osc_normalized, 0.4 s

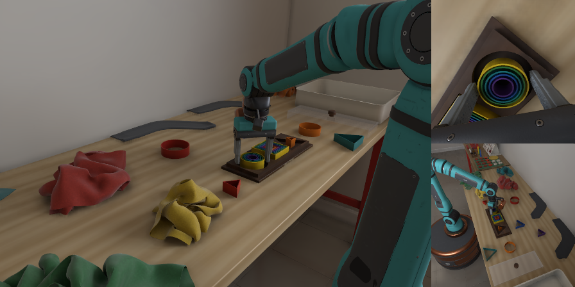R 349 -367 33, 0 0 -100, 86 50 0, 79. Camera 161 527 462, 29 -87 -39, -94 -33 3

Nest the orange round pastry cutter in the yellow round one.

[-0.054, -0.142, 0.171, 0.000, 0.000, 0.000, -0.43]
